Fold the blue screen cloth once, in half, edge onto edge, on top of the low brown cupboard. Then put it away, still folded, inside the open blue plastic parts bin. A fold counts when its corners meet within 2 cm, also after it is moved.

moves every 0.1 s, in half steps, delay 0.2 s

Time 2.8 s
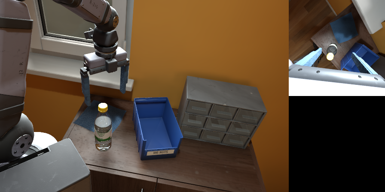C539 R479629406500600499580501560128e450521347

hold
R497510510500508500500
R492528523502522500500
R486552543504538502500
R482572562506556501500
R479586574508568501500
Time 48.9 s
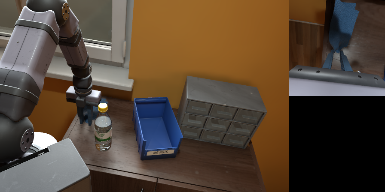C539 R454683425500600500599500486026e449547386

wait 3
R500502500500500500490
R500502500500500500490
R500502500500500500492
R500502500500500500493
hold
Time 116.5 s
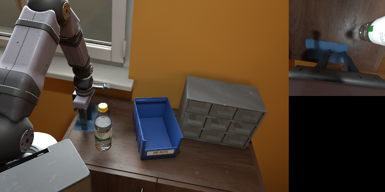C539 R456683423500600499489499401052e450547385

R500508500502500500497
hold
R500508502500500500497
hold
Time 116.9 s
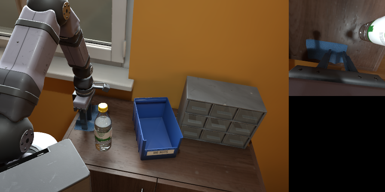C539 R456683423500600500489500401047e450547385

R500508502502498500497
hold
R500508500502500500497
hold
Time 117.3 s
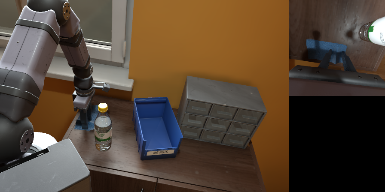C539 R456683423500600499489499401042e450547385

R500508502500500500497
hold
R500508502502500500497
hold
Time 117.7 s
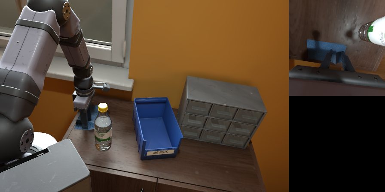C539 R456683423500600499489499401037e450547385

hold
hold
R500504502500500500497
R500500502
R500500502502500500497
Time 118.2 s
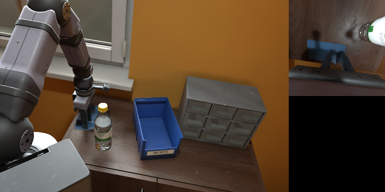C539 R456683423500600499489499401034e450547385

hold
R500500500500500500497
hold
R500500500500500500497
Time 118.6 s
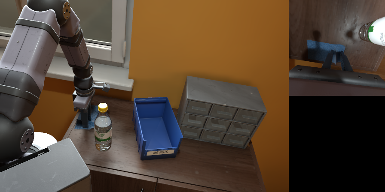C539 R456683423500600500489500401028e450546385

hold
R500500500500500500497
hold
R500500500500500500497
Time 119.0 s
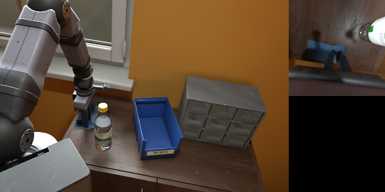C539 R456683423500600500489500401023e450546385

hold
R500500500500500500497
hold
R500502500500500500497
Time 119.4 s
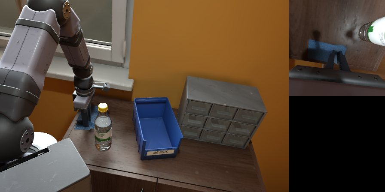C539 R456683423500600500489500401017e450546385

R500500500500500500540
R500500500500500500540
R500500500500500500540
R500502500500500500515
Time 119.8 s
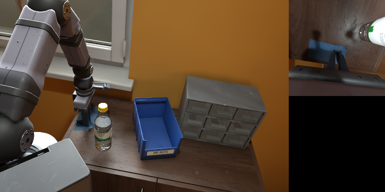C539 R456683423500600500489500401016e450546385

hold
hold
R500500500
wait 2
R500504500
R500506500500498500500
R500506502500486500500
R502506504500470500500
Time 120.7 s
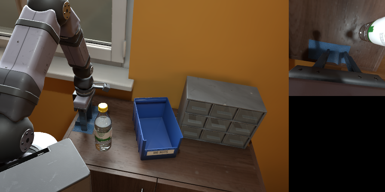C539 R456683423500600500489500401062e450546385

R507506505502458500500
R509506505502452498500
R507506505502450498500
R507506505500450500500
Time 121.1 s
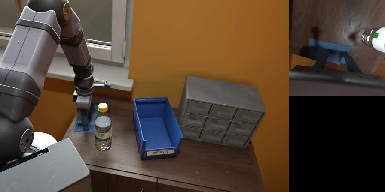C539 R456683424500600499508499400062e451547385

R509506505500450500500
R507506507502450500500
R507506505502448500500
R507506505502448500500
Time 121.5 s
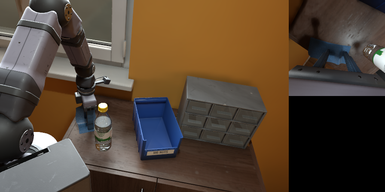C539 R457683425500600499539499408062e451548386

R507506507500450500500
R507506507500450500500
R507506505500448500500
R507506505502448500500
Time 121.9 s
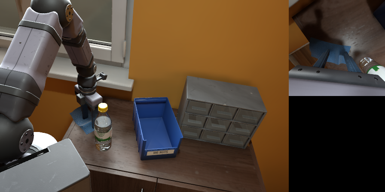C539 R459683426500600499573499432062e452548386

R509506505502450500500
R508506503500452500500
R506506503500458500500
R504506504500468500500
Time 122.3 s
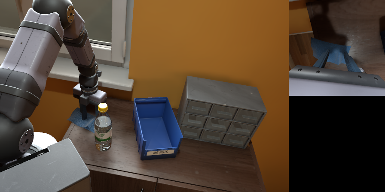C539 R460683428500600500593500464062e452549386

hold
R500506502500494500500
hold
R500506500
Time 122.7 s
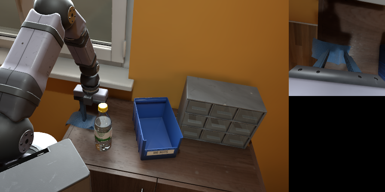C539 R461683428500600500599500485062e453549386

R500504500
R500490500
R500472500
R494462503500500498500
R482460502499500492500
